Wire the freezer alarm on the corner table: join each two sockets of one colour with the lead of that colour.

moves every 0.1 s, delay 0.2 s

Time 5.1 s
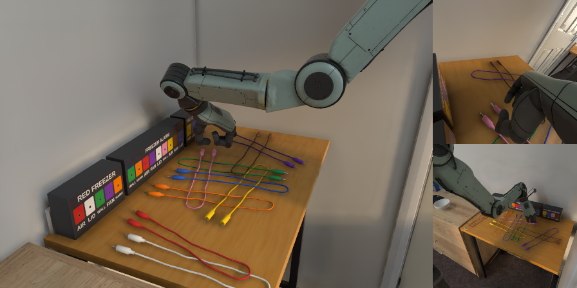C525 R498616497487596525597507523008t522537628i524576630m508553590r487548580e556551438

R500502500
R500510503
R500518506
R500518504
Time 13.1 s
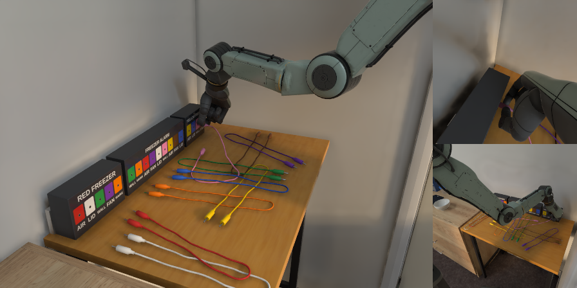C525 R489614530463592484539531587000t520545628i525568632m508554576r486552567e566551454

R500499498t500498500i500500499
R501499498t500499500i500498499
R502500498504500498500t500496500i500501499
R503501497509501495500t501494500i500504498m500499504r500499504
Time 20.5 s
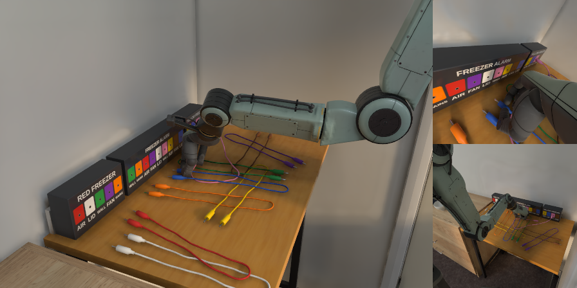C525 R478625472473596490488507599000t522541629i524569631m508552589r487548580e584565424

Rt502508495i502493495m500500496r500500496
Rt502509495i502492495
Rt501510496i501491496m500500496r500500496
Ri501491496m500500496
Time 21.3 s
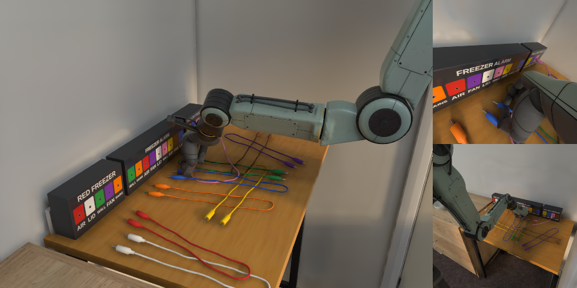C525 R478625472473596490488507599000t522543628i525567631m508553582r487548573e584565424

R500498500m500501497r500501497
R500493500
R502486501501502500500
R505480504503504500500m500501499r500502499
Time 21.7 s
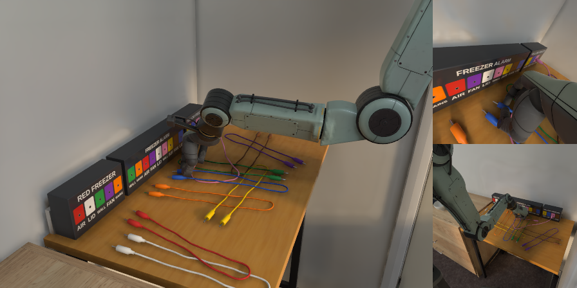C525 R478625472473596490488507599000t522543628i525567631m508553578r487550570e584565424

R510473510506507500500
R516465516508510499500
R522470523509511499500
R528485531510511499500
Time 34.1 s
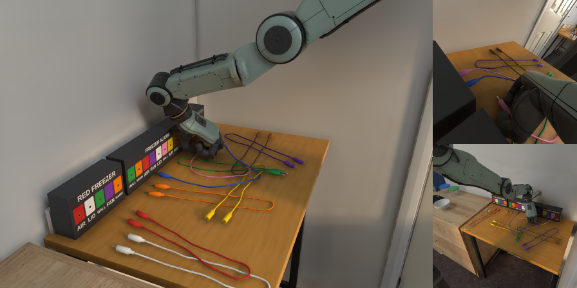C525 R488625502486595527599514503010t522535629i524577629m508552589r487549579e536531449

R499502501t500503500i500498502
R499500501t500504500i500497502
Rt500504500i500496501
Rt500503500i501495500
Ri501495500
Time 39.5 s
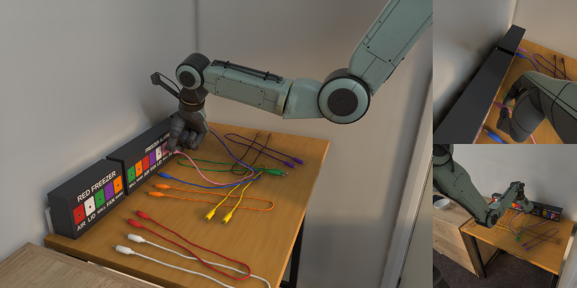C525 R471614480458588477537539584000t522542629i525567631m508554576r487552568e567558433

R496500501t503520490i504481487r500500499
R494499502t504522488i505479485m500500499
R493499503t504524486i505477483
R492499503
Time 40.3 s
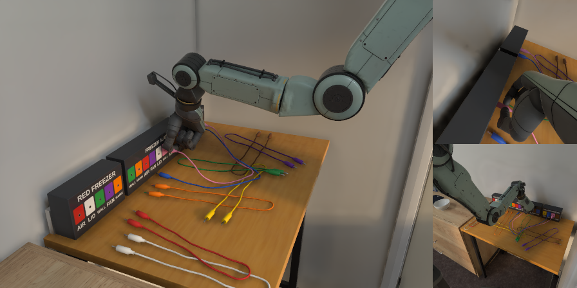C525 R468614481459588477537539584000t522544628i525567631m508554576r487552567e564557434

hold
hold
R494498502t502512494i502487493
R497498500t501500500i500499500
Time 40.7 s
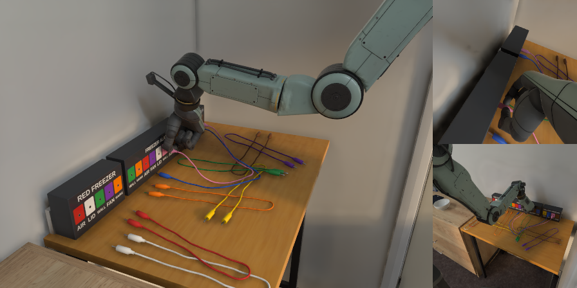C525 R468614481459588477537539584000t520544628i525567631m508554576r487552567e563556435

R499498499t500499500i500501500
R500498499
Rt500498500i500500499
R502497498t501500500i500499499
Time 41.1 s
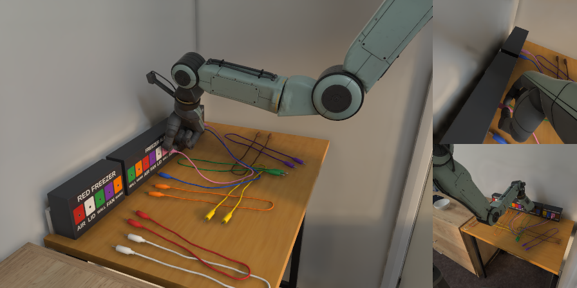C525 R468613481458588477537539584000t520543628i524569632m508554576r487552567e564556435

R506487496502498499500t500497500i500502499
R511478493503495498500t501493500i500507498m500499504r500499503
R516478483504490497500i500507498m500498508r500499506
R520482473506484497500t501496501i499505500m500499510r500499506
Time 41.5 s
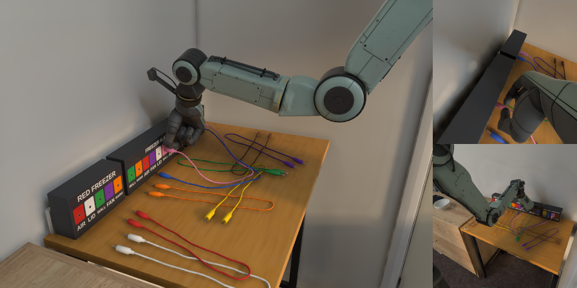C525 R470609480459589478535537586002t520541628i524571631m508554576r487552567e565557434

R523487465508480497500m500500508r500499507
R524490459508477498500t501500500i500499500m500501505r500499506
R525491457509476499500i500499500m500501503r500498505
R525490456509476499500m500500502r500499503
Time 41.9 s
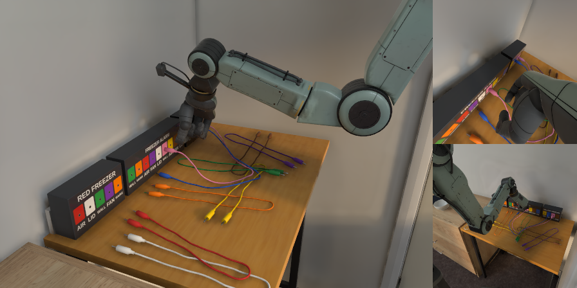C525 R479602468468592478513527595010t521536629i523577631m508552587r487550576e575562427

R525490456508476500500
R525490456508476501500
R526491456508476502500
R526491456508476503500
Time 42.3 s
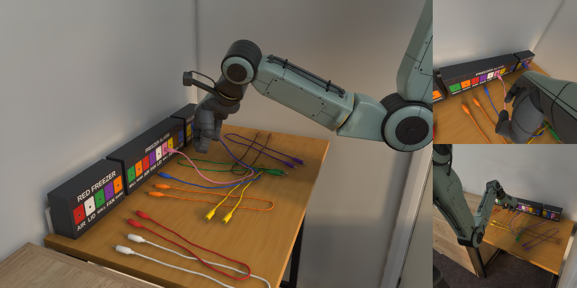C525 R490597448476595482478513597009t522536628i523577631m508552589r487548579e593567419

R526490456507477504500
R524490458506480505500
R520493465505486504500
R514495475503492503500
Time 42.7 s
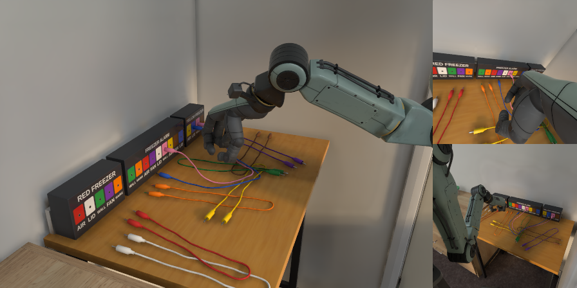C525 R502593429477596486446499584009t522536628i523577631m508552589r487548580e614568417

R507498487501496502500
R502500496
hold
hold
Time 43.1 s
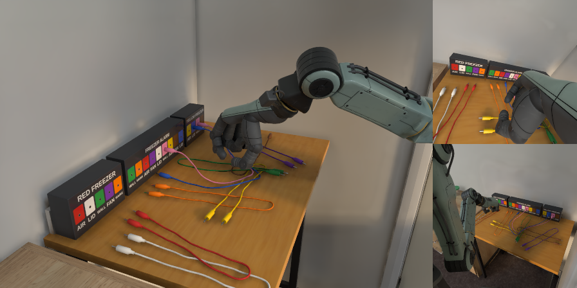C525 R507591420474596488438492578009t522536628i523577631m508552589r487548580e624567420

hold
R500504500e499504500
R500512500e499512500
R500519500e499519500
R500524500e500521500
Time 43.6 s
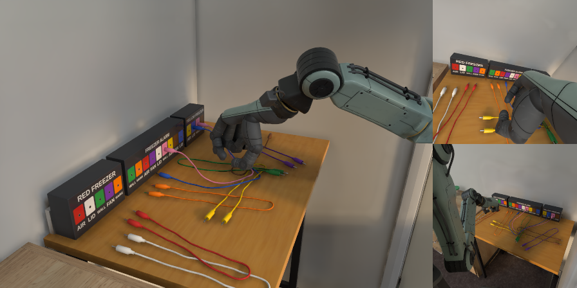C525 R507592420474596488437493578009t522536628i523577631m508552589r487548580e624567420

R500526500e501521500
R500524500e501521500
R500522500e500521500
R500520500e499521500
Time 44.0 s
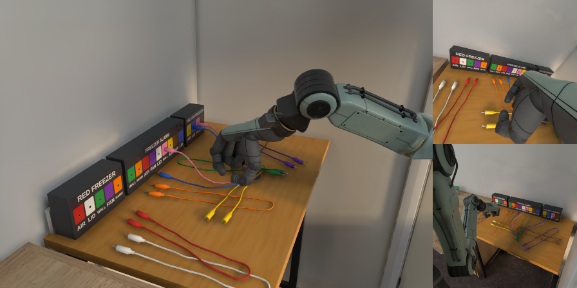C525 R507602420474596488437493578009t522536628i523577631m508552589r487548580e625576420

R500520500e499521500
R500519500e499521500
R500516500e498521500
R500508500e497515500
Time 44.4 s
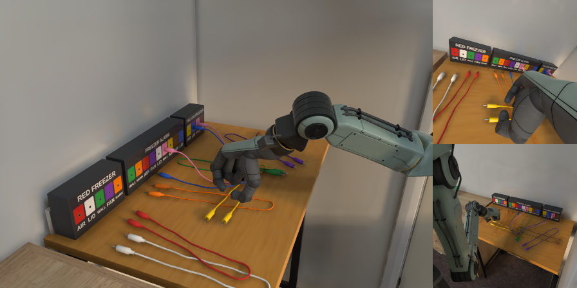C525 R507612420474596488437493578009t522536628i523577631m508552589r487548580e625586420

R500502500
hold
hold
hold
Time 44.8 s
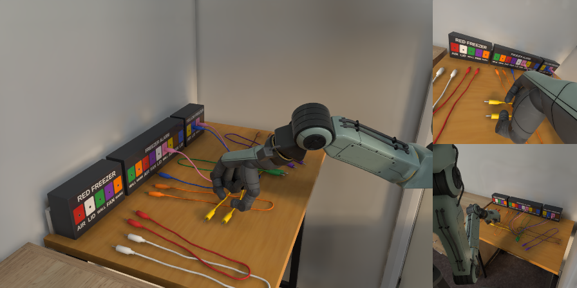C525 R507616420474596488437493578009t522536628i523577631m508552589r487548580e624592420

R500502500
R500510498
R500518496500500499500
R500518497
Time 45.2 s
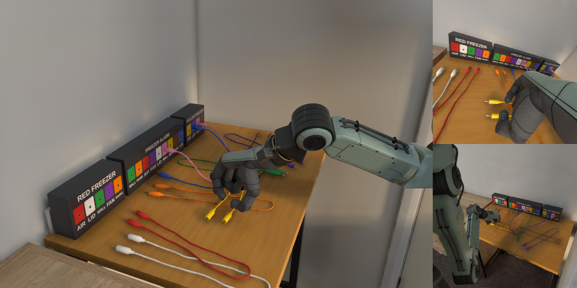C525 R507617420474596488437493578009t522536628i523577631m508552589r487548580e624592420

R500514498
R500511500
R500507500t500501500i500498500
R500504500t500504500i501495500
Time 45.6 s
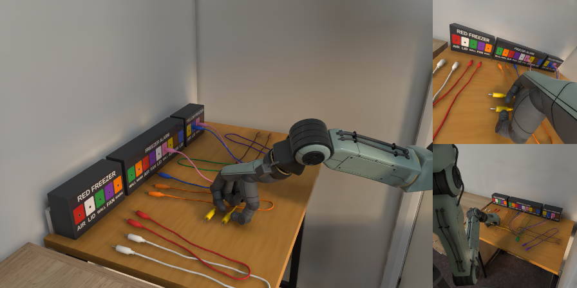C525 R507624419475596488437494578009t522536628i523577631m508552589r487548580e626592420

R500502500
R500502500i501495500
Ri500495500
R500502501t500501501i500495500
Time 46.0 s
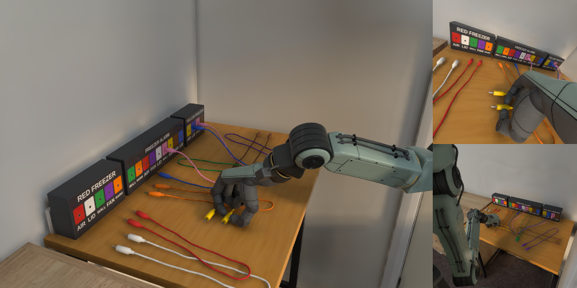C525 R507625419475596488437494578004t522539628i524572631m508552589r487548580e626591421

Rt500502501i501495500
Rt500500499i501498499
R500503500t500504498i501496497m500500497r500500498
Rt500508496i501493495m500500496r500500496
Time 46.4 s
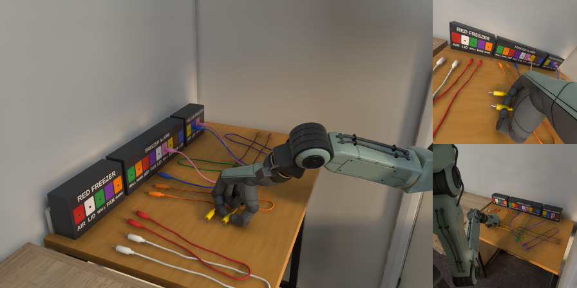C525 R507625419475596488437494578001t523540629i525567631m508552589r487548580e626591420

Rt500509497i501493496
Rt500510497i501492497m500500496r500500496
Rm500500496r500500497
Ri502491496m500500496r500500497
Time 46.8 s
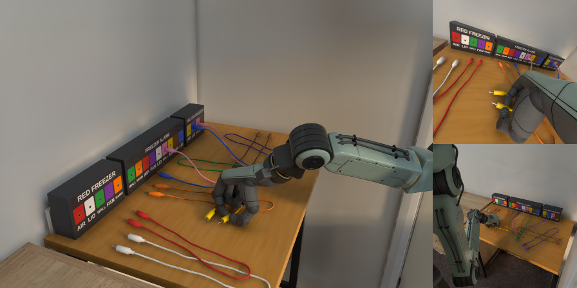C525 R507626419475596488437494578000t523542627i525566629m508552585r487549576e626591421

R499498501m500500496r500501497
R499492501m500500496r500501497
R499485503499502499500t501508496i501492496m500500496r500501497
R498479506498505498500t500505498i500495498m500501497r500501497
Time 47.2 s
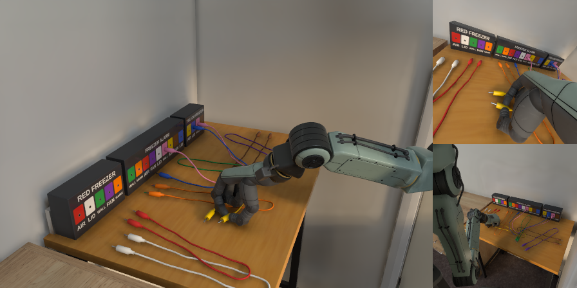C525 R507625419475596488437494578000t523542628i526566630m508552580r487549572e626592420

R494470512496510497500t500504498i499496498m500501498
R492466520495515496500i500496498m500502498r500501498
R489475527494519495500t501505497i501495497m500501499r500502499
R487487532494521495500t501506497i501494497
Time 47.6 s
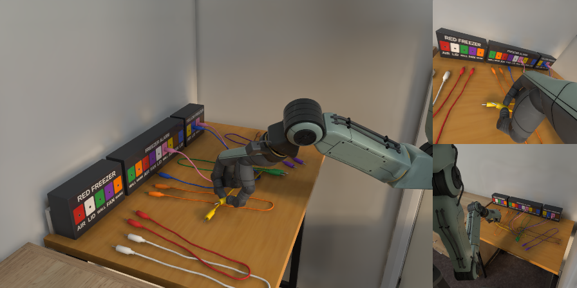C525 R505614423476596486446499584000t523542628i525566631m508553576r487550568e619593419

R485495537494522496500t501508496
R484499541494523497500i501492496
R483500544493523498500t501509496
R482500544493522498500t501510496i502491495
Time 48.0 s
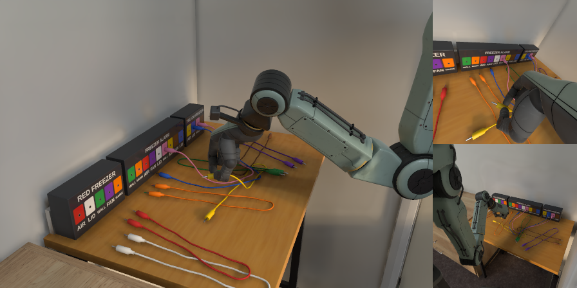C525 R499608438477596483476511596000t523542628i525566631m508554575r487552568e601593417

R483500543494522499500t501511495i502490495
R483500543494522500500
R483500543493522501500
R483499543493521501500
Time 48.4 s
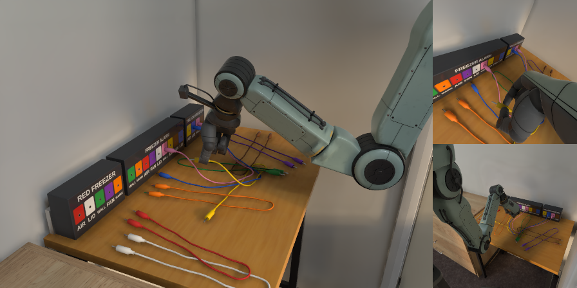C525 R491609457473594481510523597000t523542628i525566631m508554575r487552568e584590422

R484500542493521502500
R485502539494520503500
R489509532495513503500
R493513523497507502500
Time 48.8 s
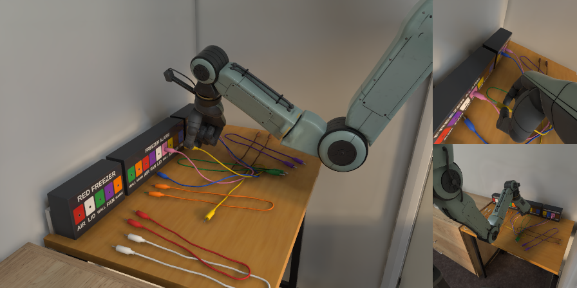C525 R483609476464591480540535585000t523542628i525566631m508554575r487552568e569584431

R495509513
R495503505
Rt500509496i502491496
Rt500506497i501494497
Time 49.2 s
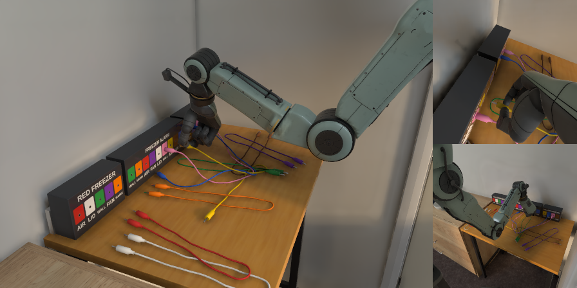C525 R480613485460589479547539579000t523542628i525566631m508554575r487552568e565581437

Rt500505498i501495498
R500500500
R499501500499500499500
R494503502496498494500
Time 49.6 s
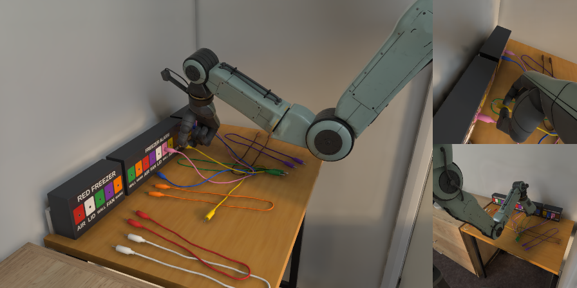C525 R479613485460590480547539579000t523542629i525566631m508554575r487552568e564581437

R489504505493497489500
R490502505495498492500i500495497
R493500503t500507497i501494497
R496499501t500506497i501495497
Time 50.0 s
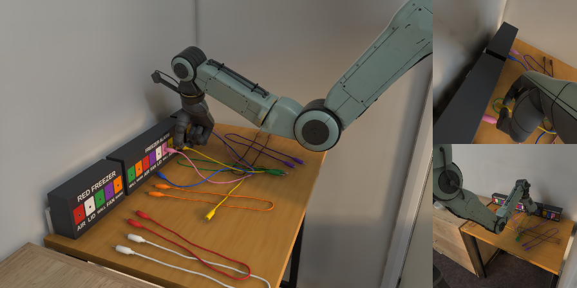C525 R476614486470591473549539578000t523542629i525566631m508554575r487552568e558577440

R497499501500500500500t500505497
R497500502
R496500502t500505498
hold
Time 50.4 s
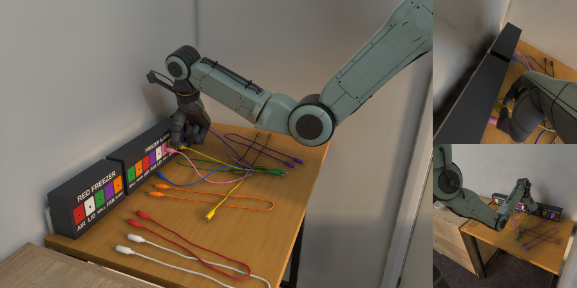C525 R475614487471592472549539578000t523542628i525566631m508554575r487552568e555575442

Rt501506497i501494497
Rt501507497i501493497
Rt501508496i501492496
Rt501511495i501489494m500500501r500499500
